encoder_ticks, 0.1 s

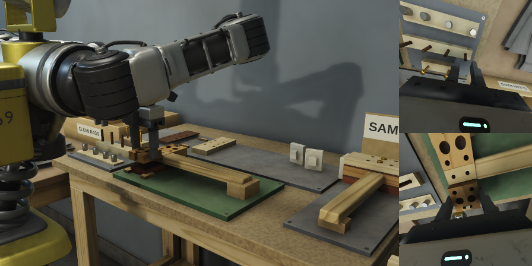R joints 103 13 -103 117 97 -76 -78, 301 5 925, 1 -1 -100, -1 -100 1, 57. L joints 110 69 -108 123 -84 87 -127, 358 275 954, 0 0 -100, 0 100 0, 24. Torso joints 387. Base. Camera -303 -725 1220, 72 65 -26, 67 -75 -1
3221,2199,878,3385,3147,1181,1165,57,3295,2832,822,3450,1095,3035,606,24,387,0,0,2048

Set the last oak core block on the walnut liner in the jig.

3209,2197,866,3385,3129,1190,1169,47,3295,2832,822,3450,1095,3035,605,24,387,0,0,2048
